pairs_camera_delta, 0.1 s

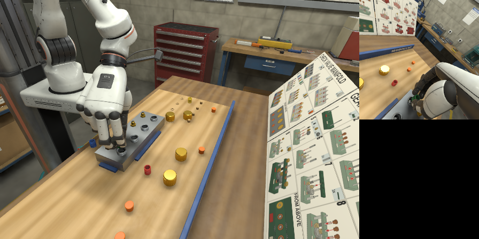R -169 53 516, -7 81 58, -8 57 -82, 9, tips 21 51 176, 34 81 178, 9 82 178, -15 61 80, -31 60 72. Base. Camera 454, 6 -81 -58

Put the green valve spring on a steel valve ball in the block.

position x=+0 y=+2 z=+1 grip=-9 thumb thumb_x=+1 thumb_y=+9 thumb_z=-3 index index_x=-1 index_y=-5 index_z=-2 middle middle_x=+0 middle_y=-5 middle_z=-2 ring ring_x=+0 ring_y=+1 ring_z=+0 little little_x=+1 little_y=+0 little_z=+0
